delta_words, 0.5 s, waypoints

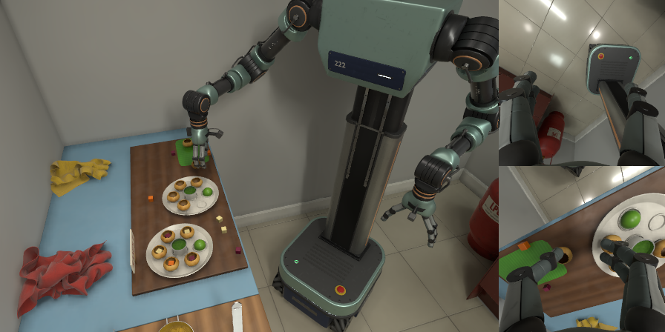R -177 766 990, 0 100 0, -11 0 -99, 55, tips 0 -37 145, 12 35 146, -12 35 147. L 489 815 693, 0 100 0, -77 0 64, 126, tips 0 75 145, 12 -74 147, -12 -74 147. Base. Camera 859, 0 63 78, 100 1 0

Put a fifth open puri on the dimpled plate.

R left 34 down 32 away 53 cw 3 open 1t500500500i500500500m500500500 L right 0 tipaway 0 B500500500
